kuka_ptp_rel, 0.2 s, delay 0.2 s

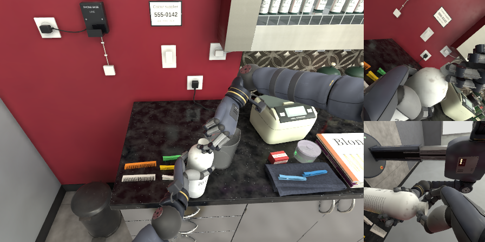R joints 95 29 -111 64 -22 91 10, 533 -83 1164, 3 74 -67, -100 2 -2, 20, tips 24 42 120, 23 80 126, 4 75 126, -9 40 58, -21 40 53. L joints 6 3 -42 101 -43 -27 134, 529 -94 1079, 49 -86 -10, -87 -50 -1, 61, tips 12 -13 123, 24 -95 127, 5 -83 125, -12 -89 122, -26 -99 105. Torso joints 857. Camera 134 -2 1578, 76 -4 -65, -5 -100 0

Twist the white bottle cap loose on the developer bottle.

R: PTP_REL {A1 0.08, A2 0.29, A3 -0.01, A4 0.38, A5 -0.03, A6 -0.12, A7 -0.02}
R: GRIP(9.6)
R: SET_thumb({thumb_x 5.2, thumb_y -25.5, thumb_z 14.3})
R: SET_index({index_x 1.9, index_y 24.3, index_z 7.1})
R: SET_middle({middle_x -1.5, middle_y 18.7, middle_z 10.2})
R: SET_ring({ring_x 1.4, ring_y -1.3, ring_z 1.4})
R: SET_little({little_x -0.3, little_y -1.2, little_z 1.4})
L: PTP_REL {A1 -0.08, A2 -0.12, A3 -0.06, A4 0.06, A5 -0.17, A6 -0.08, A7 -0.06}
L: GRIP(45.5)
